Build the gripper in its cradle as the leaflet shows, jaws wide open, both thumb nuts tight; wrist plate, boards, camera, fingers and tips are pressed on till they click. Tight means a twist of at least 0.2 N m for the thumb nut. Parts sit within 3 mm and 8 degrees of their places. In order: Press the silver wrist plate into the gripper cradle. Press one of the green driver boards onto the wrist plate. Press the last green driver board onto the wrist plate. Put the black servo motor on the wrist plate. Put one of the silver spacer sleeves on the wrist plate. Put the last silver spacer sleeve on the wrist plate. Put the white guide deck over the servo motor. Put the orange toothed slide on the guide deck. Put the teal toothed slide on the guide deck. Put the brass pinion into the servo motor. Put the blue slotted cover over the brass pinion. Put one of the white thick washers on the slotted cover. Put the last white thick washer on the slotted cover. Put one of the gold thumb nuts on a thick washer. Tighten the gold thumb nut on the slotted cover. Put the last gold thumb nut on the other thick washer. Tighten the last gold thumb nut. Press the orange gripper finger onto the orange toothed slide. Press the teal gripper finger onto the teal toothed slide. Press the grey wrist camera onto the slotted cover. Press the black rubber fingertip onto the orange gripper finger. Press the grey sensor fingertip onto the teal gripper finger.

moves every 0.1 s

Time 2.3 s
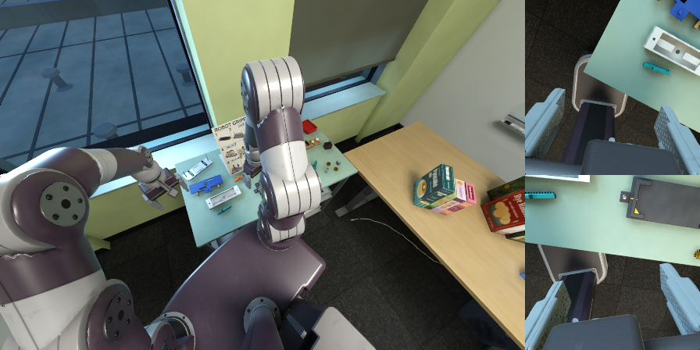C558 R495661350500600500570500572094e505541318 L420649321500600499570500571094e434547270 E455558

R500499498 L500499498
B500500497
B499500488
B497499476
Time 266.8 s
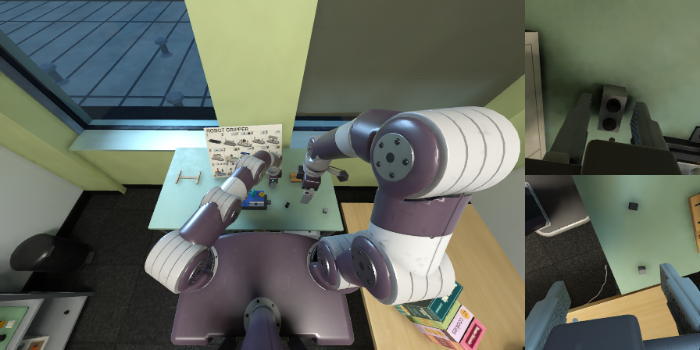C558 R540646330500600499517501599094e546537283 L516728380500600499502499400042e491623335 E500558

L500507499
hold
hold
L499498500500500500460
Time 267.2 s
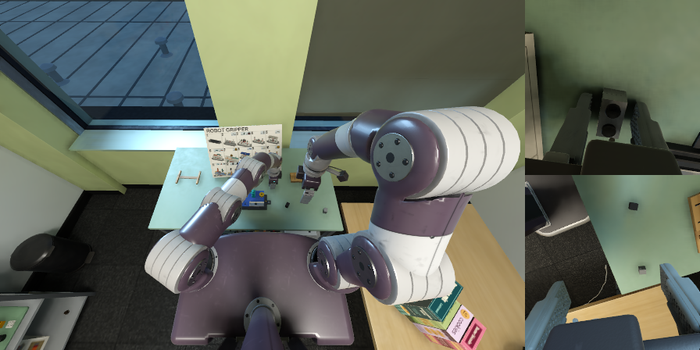C558 R540646330500600499517501599094e546537283 L516729380500600499502499400037e491625335 E500558

L499499500500500500460
L499499499500500500478
hold
hold
hold
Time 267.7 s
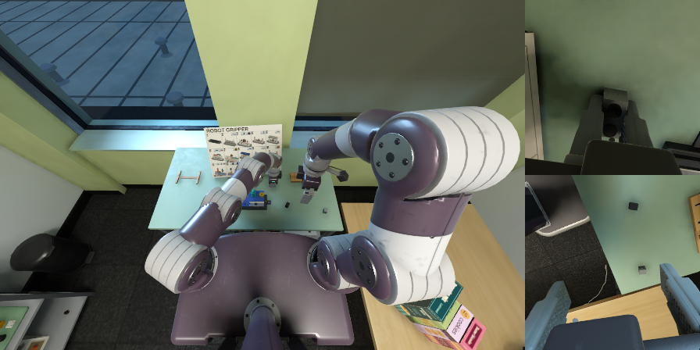C558 R540646330500600499517501599094e546537283 L515729380500600499502499400021e491625335 E500558

L499491499
L498481498
R499499499 L495470494
L491460489
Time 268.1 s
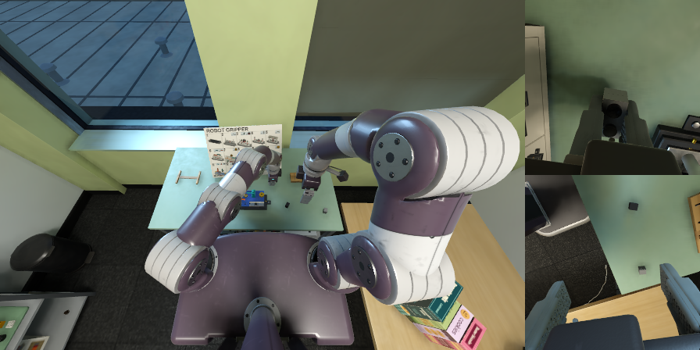C558 R540646330500600499517501599094e546537283 L514720379500600500502500400021e491615336 E500558

L484451482500501500500
L477446476
L472446470
L469450467498501501500
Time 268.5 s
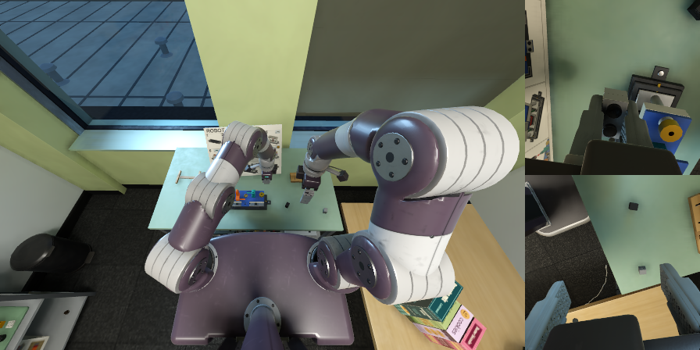C558 R540646330500600499517501599094e546537283 L505699369501600501501501400021e488586334 E500558

L467454464
L464459461
L461469457
L459482455499501501500
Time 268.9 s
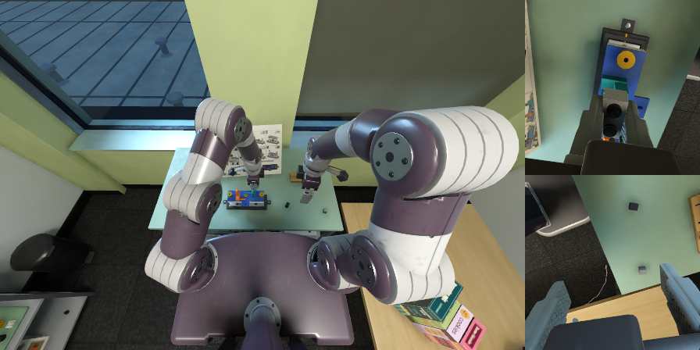C558 R540646330500600499517501599094e546537284 L490683353501600501500501400021e479564326 E500558

L464508461
L472532470
L483542482
L493539491
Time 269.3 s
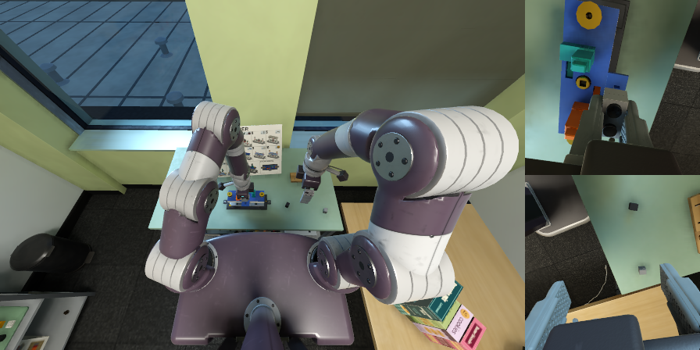C558 R540646330500600499517501599094e547537284 L480696342500600499499499400021e476568330 E500558

L498528497
L499518498
L499509498
hold
